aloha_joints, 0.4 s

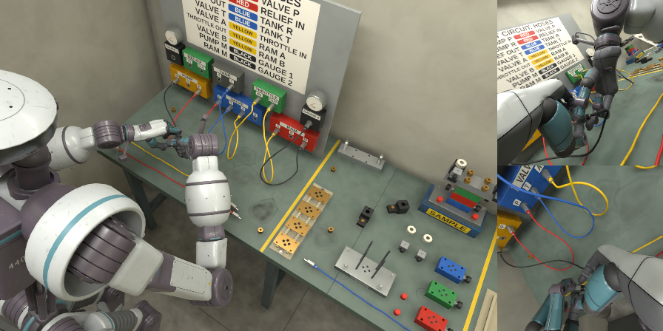R joints 37 18 -29 119 48 -91 116, 562 82 923, -12 93 -34, 41 -26 -87, 15, tips 21 33 153, 23 83 155, 8 54 93. L joints 21 43 -27 132 16 -40 25, 577 100 921, 46 -27 -85, -73 43 -53, 1, tips 24 -42 133, 27 -72 135, 9 -56 79. Torso joints 501. Base. Camera -68 -651 2067, 50 32 -80, 56 -83 2
[0.371, 0.756, -0.464, 2.312, 0.280, -0.704, 0.443, 0.01, 0.024, -0.042, 0.133, 0.027, -0.072, 0.135, 0.009, -0.056, 0.079, 0.651, 0.309, -0.504, 2.077, 0.842, -1.581, 2.028, 0.13, 0.021, 0.033, 0.153, 0.023, 0.083, 0.155, 0.008, 0.054, 0.093, 0.501, 0.000, 0.000, 0.000]

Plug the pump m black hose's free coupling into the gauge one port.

[0.371, 0.755, -0.464, 2.312, 0.279, -0.704, 0.443, 0.00, 0.026, -0.050, 0.129, 0.029, -0.062, 0.130, 0.009, -0.055, 0.079, 0.651, 0.309, -0.504, 2.077, 0.842, -1.581, 2.029, 0.08, 0.021, 0.037, 0.153, 0.023, 0.079, 0.155, 0.009, 0.054, 0.093, 0.501, 0.000, 0.000, 0.000]
